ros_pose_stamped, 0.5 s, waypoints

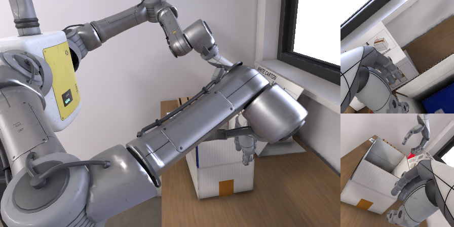R 618 -298 1022, 4 26 -97, 15 95 26, 29, tips 15 28 134, 25 74 135, 7 74 136, -11 74 131. L 658 24 1065, -12 -1 -99, -99 -4 12, 46, tips 13 -19 134, 25 -82 135, 6 -82 135, -11 -82 131. Base. Camera 429 -822 1365, 3 92 -38, 99 -7 -9
right_pose: {position: {x: 0.6179, y: -0.2985, z: 1.0223}, orientation: {x: 0.075, y: 0.989, z: 0.131, w: 0.010}}
right_gripper: {position: 0.0294}
right_thumb: {thumb_x: 0.0149, thumb_y: 0.0283, thumb_z: 0.1344}
right_index: {index_x: 0.0252, index_y: 0.0740, index_z: 0.1352}
right_middle: {middle_x: 0.0065, middle_y: 0.0738, middle_z: 0.1356}
right_ring: {ring_x: -0.0111, ring_y: 0.0740, ring_z: 0.1314}
left_pose: {position: {x: 0.6579, y: 0.0242, z: 1.0650}, orientation: {x: 0.719, y: -0.693, z: -0.039, w: 0.044}}
left_gripper: {position: 0.0460}
left_thumb: {thumb_x: 0.0134, thumb_y: -0.0194, thumb_z: 0.1342}
left_index: {index_x: 0.0248, index_y: -0.0817, index_z: 0.1352}
left_middle: {middle_x: 0.0061, middle_y: -0.0815, middle_z: 0.1353}
left_ring: {ring_x: -0.0114, ring_y: -0.0823, ring_z: 0.1311}
base: {forward: 0.0000, left: 0.0000, turn_left: 0.000}

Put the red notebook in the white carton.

right_pose: {position: {x: 0.6178, y: -0.2990, z: 1.0223}, orientation: {x: 0.075, y: 0.989, z: 0.131, w: 0.010}}
right_gripper: {position: 0.0297}
right_thumb: {thumb_x: 0.0152, thumb_y: 0.0279, thumb_z: 0.1341}
right_index: {index_x: 0.0248, index_y: 0.0741, index_z: 0.1349}
right_middle: {middle_x: 0.0065, middle_y: 0.0737, middle_z: 0.1358}
right_ring: {ring_x: -0.0111, ring_y: 0.0745, ring_z: 0.1314}
left_pose: {position: {x: 0.7408, y: 0.2067, z: 1.0815}, orientation: {x: 0.719, y: -0.695, z: -0.017, w: 0.023}}
left_gripper: {position: 0.0459}
left_thumb: {thumb_x: 0.0137, thumb_y: -0.0190, thumb_z: 0.1339}
left_index: {index_x: 0.0253, index_y: -0.0813, index_z: 0.1355}
left_middle: {middle_x: 0.0060, middle_y: -0.0811, middle_z: 0.1358}
left_ring: {ring_x: -0.0114, ring_y: -0.0821, ring_z: 0.1311}
base: {forward: 0.0000, left: 0.0001, turn_left: 0.000}
